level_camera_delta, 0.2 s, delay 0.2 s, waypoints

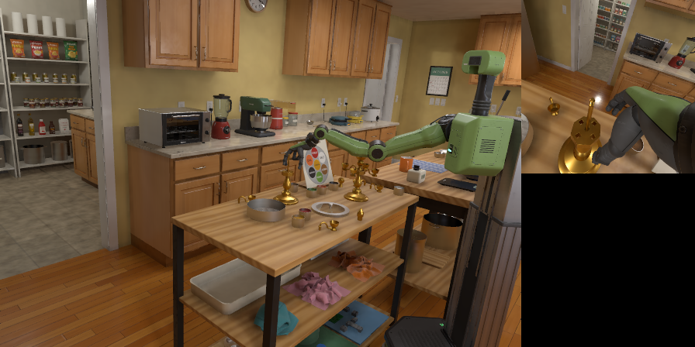R 187 454 1885, -22 95 -22, -72 -1 69, 78, tips 14 0 125, 24 93 125, 7 93 125, -10 40 66. Base. Camera 640, 1 26 97, 100 -5 0

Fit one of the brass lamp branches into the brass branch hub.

R507463515500500500484t501508500i500491500m500495500r500500500 B500500500
